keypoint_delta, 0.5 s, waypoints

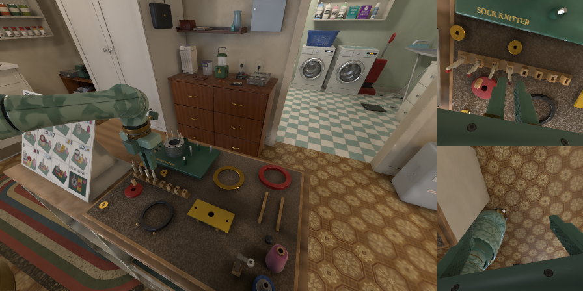R 448 238 24, 0 100 -1, 91 0 -41, 110. L -220 367 383, 0 100 0, 91 0 -42, 14. Base. Camera 471, 0 60 80, 100 0 0

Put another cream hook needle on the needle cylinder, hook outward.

R499500499501501502502501502 L500527500499500499499500499 B500500500
